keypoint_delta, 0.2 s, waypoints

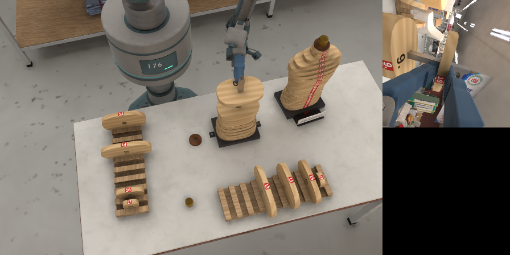R 120 1002 725, -5 -1 -100, 1 -100 1, 17. Base. Camera 1283, -4 88 48, 100 5 0

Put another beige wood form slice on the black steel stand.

R498536501502484499501518499 B500500500
